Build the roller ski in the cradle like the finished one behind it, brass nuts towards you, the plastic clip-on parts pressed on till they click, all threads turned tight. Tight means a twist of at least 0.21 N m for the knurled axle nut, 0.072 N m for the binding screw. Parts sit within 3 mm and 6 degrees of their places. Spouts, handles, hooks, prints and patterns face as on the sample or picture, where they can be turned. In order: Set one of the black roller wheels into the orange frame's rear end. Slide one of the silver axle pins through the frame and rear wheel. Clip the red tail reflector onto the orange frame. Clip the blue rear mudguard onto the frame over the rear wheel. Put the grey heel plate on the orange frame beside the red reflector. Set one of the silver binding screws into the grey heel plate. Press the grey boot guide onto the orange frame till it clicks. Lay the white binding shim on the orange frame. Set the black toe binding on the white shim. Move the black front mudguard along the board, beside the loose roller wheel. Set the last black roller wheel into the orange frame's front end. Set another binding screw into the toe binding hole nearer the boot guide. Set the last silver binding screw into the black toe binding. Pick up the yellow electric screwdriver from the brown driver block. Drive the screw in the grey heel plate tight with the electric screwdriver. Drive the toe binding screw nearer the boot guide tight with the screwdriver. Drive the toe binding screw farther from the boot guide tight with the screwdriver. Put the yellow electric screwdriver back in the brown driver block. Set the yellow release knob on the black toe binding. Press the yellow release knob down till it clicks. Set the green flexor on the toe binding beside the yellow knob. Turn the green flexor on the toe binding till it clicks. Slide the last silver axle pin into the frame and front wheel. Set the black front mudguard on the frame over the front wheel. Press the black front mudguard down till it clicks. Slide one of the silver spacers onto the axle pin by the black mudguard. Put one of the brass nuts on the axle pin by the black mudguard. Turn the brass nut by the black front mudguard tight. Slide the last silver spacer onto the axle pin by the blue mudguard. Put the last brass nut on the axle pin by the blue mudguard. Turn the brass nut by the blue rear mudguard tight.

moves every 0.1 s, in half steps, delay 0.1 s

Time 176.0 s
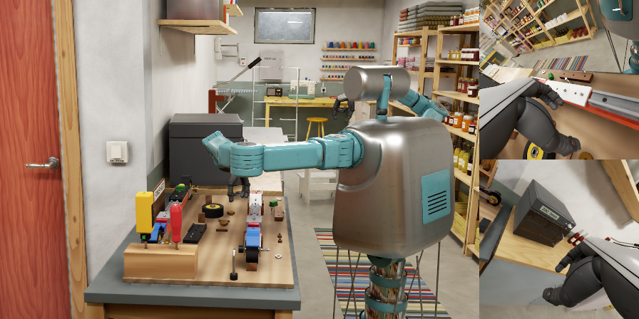C512 R612568793485598510417482553021t515522625i515572626m506544574e703561773 L500624677504600492447495416065t515493625i524413625m507413625e507573595

L477506480501462503500
L477506480501462503500
L477506480501462503500
L477506480501462503500
L477506480502462501500
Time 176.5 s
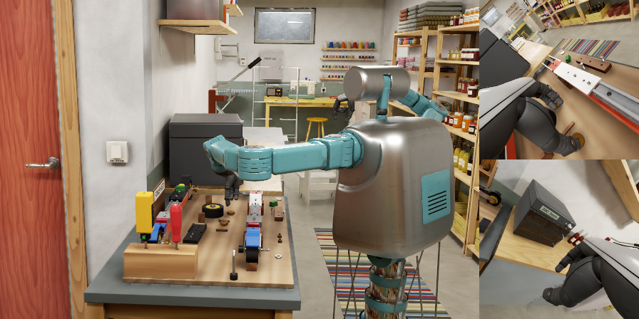C512 R612568793485598510417482553021t515522625i515572626m506544574e703561773 L494625672504600495479496402065t515493625i524413625m507413625e513573586

L477506480501462503500
L477506480501462503500
L477504480501462503500
L477504480499462502500
L477506480499462502500
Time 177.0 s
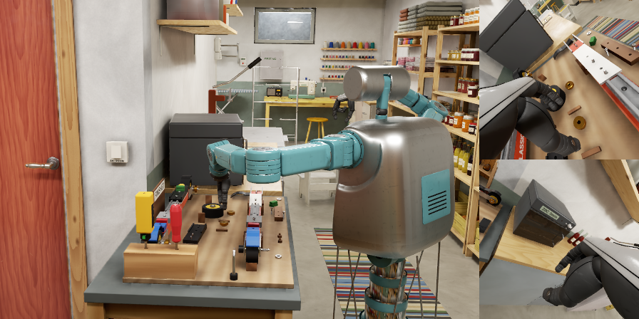C512 R612568793485598510417482553021t515522625i515572626m506544574e703561773 L488627666503600498514497401065t515493625i524413625m507413625e518573579

L477506480500462500500
L477506480500462500500
L477506480499462502500
L479506480499462502500
L477506480501462503500
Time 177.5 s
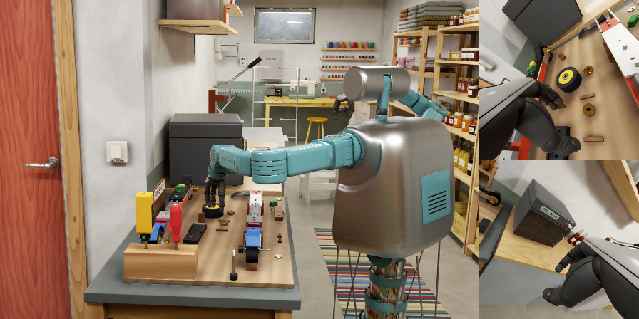C512 R612568793485598510417482553021t515522625i515572626m506544574e703561773 L482628661503600498547497412065t515493625i524413625m507413625e521573575

L477506480501462503500
L477506480499462502500
L477506480499462502500
L477506480499462502500
L477506480499462502500
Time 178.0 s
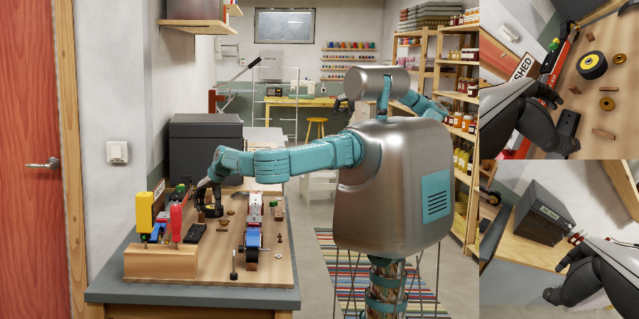C512 R612568793485598510417482553021t515522625i515572626m506544574e703561773 L476630656502600499575498433065t515493625i524413625m507413625e523572574

L478506482500462500500
L478506482500460500500
L477506480499460502500
L477506480499462502500
L479506480499464502500
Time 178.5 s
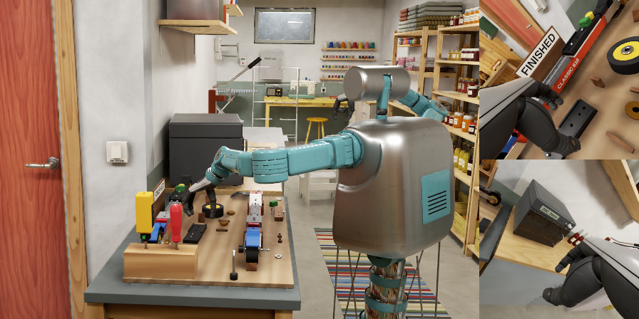C512 R612568793485598510417482553021t515522625i515572626m506544574e703561773 L470631651501600500593499464065t515493625i524413625m507413625e522572575

L482512486499470502500
L487518489499480502500
L494520494500490500500
L499516497500496500500
L500510500
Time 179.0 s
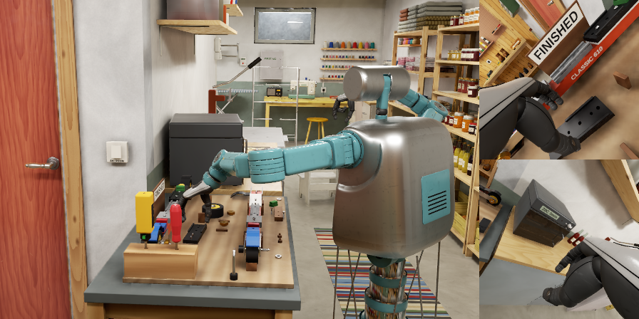C512 R612568793485598510417482553021t515522625i515572626m506544574e703561773 L466635647500600500599500486065t515493625i524413625m507413625e520573577

hold
hold
hold
L500504500
L500510500
L499520502
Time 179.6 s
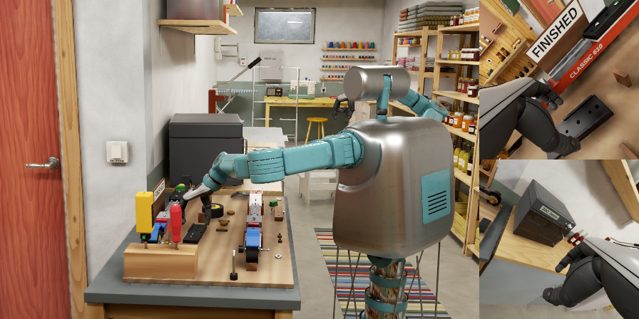C512 R612568793485598510417482553021t515522625i515572626m506544574e703561773 L466637647500600500599500486065t515493625i524413625m507413625e519573577

L499528502
L500532500
L501528498
L500520500
L500514500
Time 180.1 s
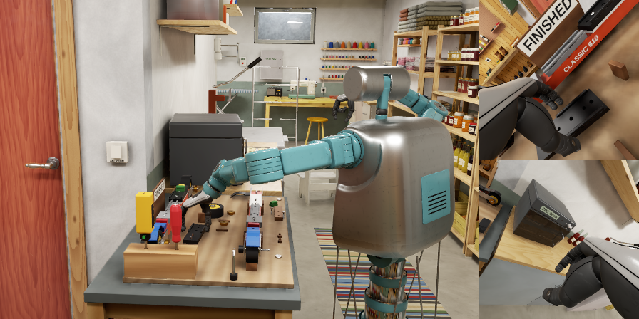C512 R612568793485598510417482553021t515522625i515572626m506544574e703561773 L466643647500600500599500486065t515493625i524413625m507413625e518574579

hold
L500502500
hold
Lt500495500i500505500m500505500
hold
Li500505500m500505500
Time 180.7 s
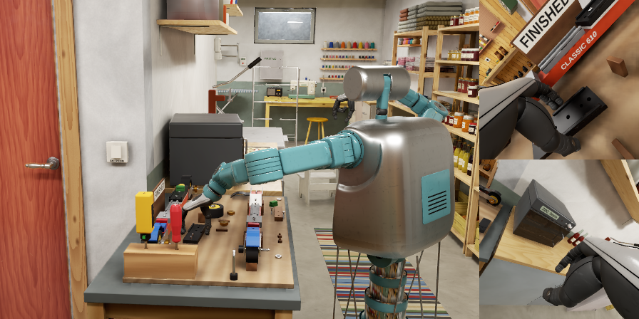C512 R612568793485598510417482553021t515522625i515572626m506544574e703561773 L466645647500600500599500486064t515493625i524414625m507414625e518574579

Lt500496500i500505500m500505500
Lt500496500i500505500m500505500
Li500505500m500505500
Lt500496500i500505500m500505500
Lt500496500i500505500m500505500
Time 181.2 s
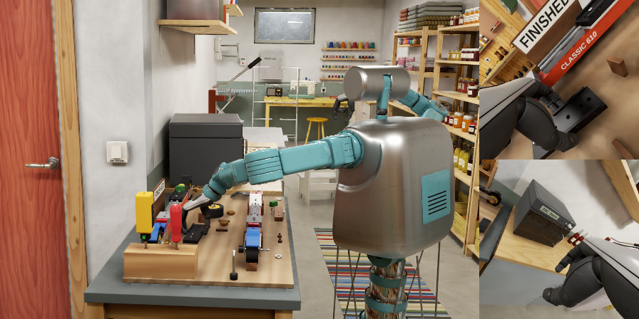C512 R612568793485598510417482553021t515522625i515572626m506544574e703561773 L466645647500600500599500486049t516486625i524422625m506422625e518574579

Lt500496500i500505500m500505500
Lt500495500i500502500m500502500
Lt501485498i499506499m500505498
Lt501475495i499510498m500509497
Lt502473493i499512497m499511496
Lt502472493i499514497m499514496
Li499515497
hold
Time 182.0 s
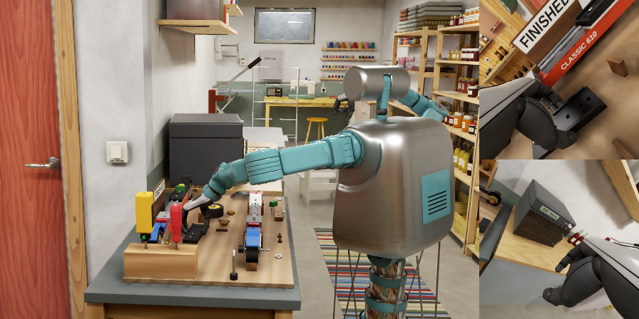C512 R612568793485598510417482553021t515522625i515572626m506544574e703561773 L466645647500600500599500486042t515483624i524426625m506425625e518574579

hold
L500492500
L500480500
L500458500
L501442503500504500500
L507442504500510500500
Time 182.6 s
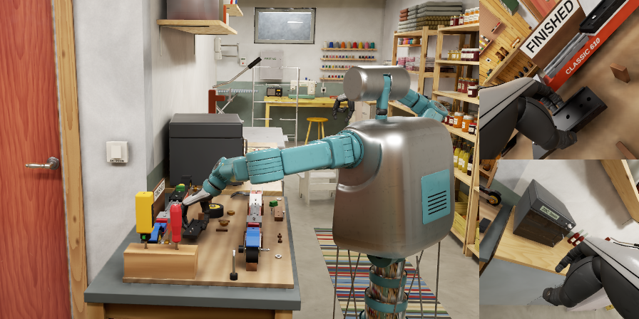C512 R612568793485598510417482553021t515522625i515572626m506544574e703561773 L466639647500600500599500486042t515483624i524426625m506426625e519574578

L512450508500518500500
L518468514500528500500
L519482519502536501500
L523490520502540501500
L523492518500540500500
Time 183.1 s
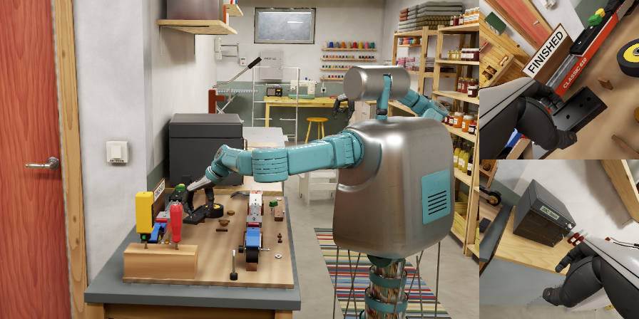C512 R612568793485598510417482553021t515522625i515572626m506544574e703561773 L470630651500600501593501464042t515483624i524426625m506426625e522572575

L523492518500538500500
L523492520502538501500
L523492520502538501500
L522492518502538501500
L522492518500540500500
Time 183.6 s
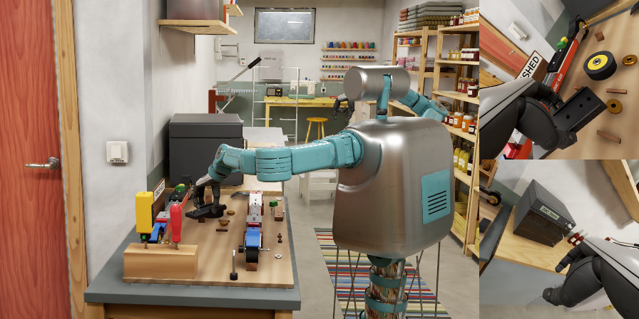C512 R612568793485598510417482553021t515522625i515572626m506544574e703561773 L476628656499600501575501433042t515483624i524426625m506426625e524571573

L523492518499540502500
L523492520501538503500
L523492520502538501500
L523490520500540500500
L523490518500540500500
